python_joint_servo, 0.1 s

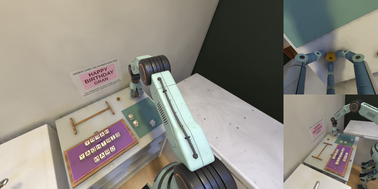R joints 15 56 66 2 51 -51, 601 -169 838, 0 -1 -100, 82 58 0, 36, tips 0 -26 147, 23 13 146, -22 13 146. Torso joints 292. Base. Camera 37 165 1544, 56 -39 -73, -57 -82 0
arm.servo_j([0.262, 0.979, 1.160, 0.028, 0.884, -0.891])
arm.gripper.move(0.036)
arm.move_thumb(0.000, -0.026, 0.147)
arm.move_index(0.023, 0.013, 0.146)
arm.move_middle(-0.022, 0.013, 0.146)
torso.move(0.292)
base.move(0.000, 0.000, 0.000)

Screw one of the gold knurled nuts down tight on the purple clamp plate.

arm.servo_j([0.261, 0.984, 1.160, 0.028, 0.877, -0.889])
arm.gripper.move(0.037)
arm.move_thumb(0.000, -0.027, 0.147)
arm.move_middle(-0.023, 0.013, 0.147)
